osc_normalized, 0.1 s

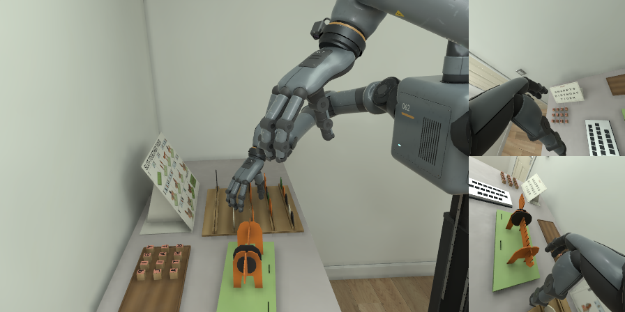R 546 -185 172, 0 2 -100, 79 61 1, 88, tips 16 -6 123, 28 99 124, 6 98 124, -17 99 121. L 539 333 533, 0 0 -100, -91 -42 0, 96, tips 17 13 122, 29 -106 123, 6 -107 125, -18 -107 121. Base. Camera 686 844 701, -9 -94 -34, -99 11 -4

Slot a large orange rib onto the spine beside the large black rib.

[-0.013, -0.080, -0.005, -0.006, 0.001, 0.109, -0.83, 0.000, 0.000, 0.000, 0.000, 0.000, 0.000, 0.000, 0.000, 0.000, 0.000, 0.000, 0.000, 0.000, 0.000, 0.000, 0.000, 0.000, 0.000, -1.00, 0.000, 0.000, 0.000, 0.000, 0.000, 0.000, 0.000, 0.000, 0.000, 0.000, 0.000, 0.000, 0.000, 0.000, 0.000]
